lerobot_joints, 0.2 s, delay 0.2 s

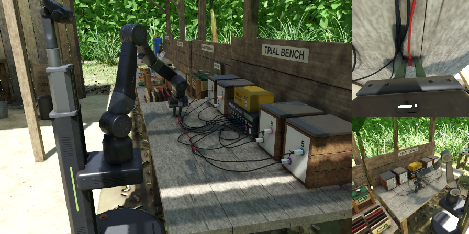R joints -38 27 97 30 44 -73, 410 302 20, -1 43 -90, -100 -3 0, 23. Torso joints 325. Base. Camera 151 -1291 512, 15 94 -30, 99 -17 -3
{"j1.pos": -38.3, "j2.pos": 27.0, "j3.pos": 97.0, "j4.pos": 29.6, "j5.pos": 43.9, "j6.pos": -72.7, "grip.pos": 21, "t1.pos": 325.1, "forward.pos": 0.0, "left.pos": 0.0, "turn_left.pos": 0.0}

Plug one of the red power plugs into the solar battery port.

{"j1.pos": -38.3, "j2.pos": 27.0, "j3.pos": 97.0, "j4.pos": 29.6, "j5.pos": 43.9, "j6.pos": -72.6, "grip.pos": 0, "t1.pos": 325.1, "forward.pos": 0.2, "left.pos": 0.0, "turn_left.pos": 0.0}
